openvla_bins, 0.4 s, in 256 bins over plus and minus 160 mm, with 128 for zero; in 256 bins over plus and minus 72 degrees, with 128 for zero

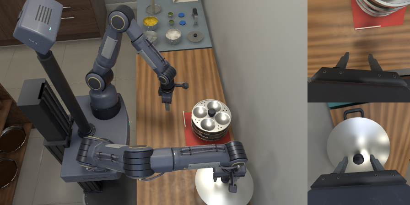R 281 298 1068, 7 58 81, -100 4 6, 68. L 76 3 1414, 7 58 81, -16 81 -57, 60. Base. Camera 1276, -7 -58 -81

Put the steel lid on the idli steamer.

106 97 91 128 128 128 158 128 128 128 128 128 128 138 128 128 128
